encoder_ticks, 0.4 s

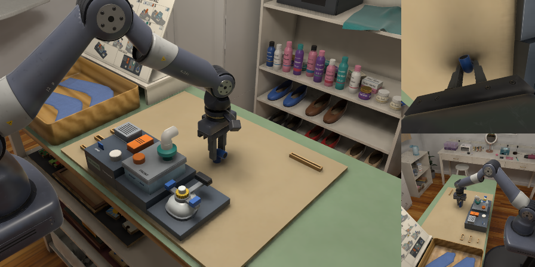R joints 18 60 64 0 56 70, 594 -175 41, 0 0 -100, -100 -4 0, 26. Torso joints 538. Base. Camera -69 -800 716, 58 60 -56, 71 -70 -2
2254,2732,2779,2044,2681,2844,26,538,0,0,2048

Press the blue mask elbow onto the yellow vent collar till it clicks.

2255,2724,2786,2044,2683,2825,0,538,0,0,2048
